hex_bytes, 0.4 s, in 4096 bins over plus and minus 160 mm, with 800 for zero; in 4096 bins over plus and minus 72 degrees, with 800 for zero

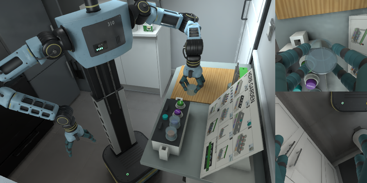R -398 766 569, 0 100 0, 82 0 58, 112, tips 19 -66 131, 19 66 131, -19 66 131, -19 -66 131. L 190 603 737, 0 100 1, 88 0 -48, 31, tips 18 24 131, 19 -23 131, -19 -24 131, -19 24 131. Base. Camera 761, -9 62 78, 99 14 0

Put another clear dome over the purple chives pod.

7FE7F78048008008000008008008008008008008008008008008008003CE70A82D800800800DB8800800800800800800800800800800800800800800800
